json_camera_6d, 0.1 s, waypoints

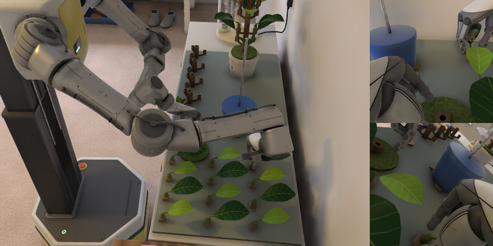R 223 127 1249, 3 71 70, -17 -69 71, 13, tips 15 30 134, 16 71 135, 7 47 80, -11 43 71. L 29 56 1321, 19 96 22, -94 24 -23, 29, tips 13 -19 134, 16 -82 135, 7 -47 81, -11 -43 71. Base. Camera 998, -1 -73 -68
{"right": {"position": [0.223, 0.127, 1.249], "rotation": [-0.984, 0.146, -0.102, -0.175, -0.687, 0.706], "gripper": 0.013, "thumb": [0.015, 0.030, 0.134], "index": [0.016, 0.071, 0.135], "middle": [0.007, 0.047, 0.080], "ring": [-0.011, 0.043, 0.071]}, "left": {"position": [0.029, 0.056, 1.321], "rotation": [0.276, 0.167, -0.946, -0.943, 0.238, -0.233], "gripper": 0.029, "thumb": [0.013, -0.019, 0.134], "index": [0.016, -0.082, 0.135], "middle": [0.007, -0.047, 0.081], "ring": [-0.011, -0.043, 0.071]}, "base": [0.000, 0.000, 0.000]}

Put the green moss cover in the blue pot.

{"right": {"position": [0.223, 0.126, 1.249], "rotation": [-0.985, 0.144, -0.097, -0.170, -0.687, 0.707], "gripper": 0.013, "thumb": [0.015, 0.030, 0.134], "index": [0.017, 0.071, 0.135], "middle": [0.007, 0.047, 0.080], "ring": [-0.011, 0.044, 0.071]}, "left": {"position": [0.029, 0.065, 1.312], "rotation": [0.259, 0.150, -0.954, -0.949, 0.222, -0.223], "gripper": 0.028, "thumb": [0.014, -0.019, 0.134], "index": [0.016, -0.082, 0.135], "middle": [0.007, -0.047, 0.080], "ring": [-0.011, -0.043, 0.071]}, "base": [0.000, -0.001, 0.000]}
